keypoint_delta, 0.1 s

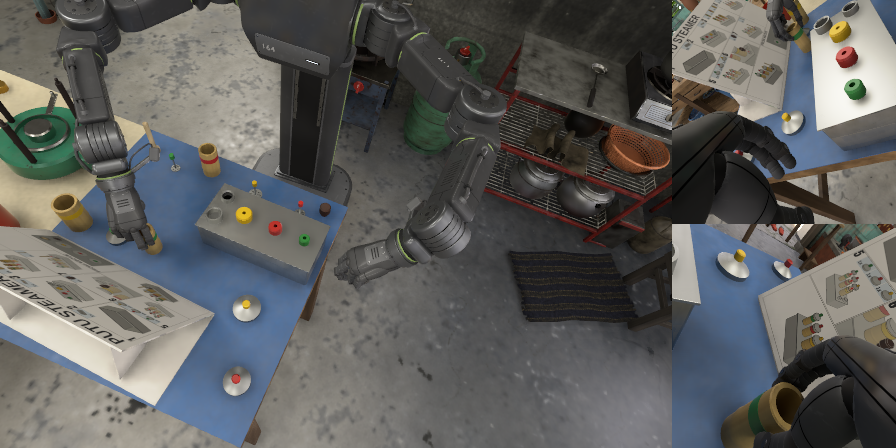R -301 736 399, 0 100 0, 38 0 -93, 33, tips 13 16 104, 20 62 105, 6 62 105, -8 34 55, -18 33 50. L 131 653 299, 0 100 0, 99 0 12, 32, tips 13 -17 105, 20 -62 105, 5 -62 105, -8 -34 56, -18 -33 50. Base. Camera 805, 12 84 52, 99 -14 0

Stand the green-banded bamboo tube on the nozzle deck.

R500500500506500484493500516t501516497i499494499m499494498r500500498l501500498 L500500500496500499505500501t500500500i500500500m500500500r500500500l500500500 B500500500
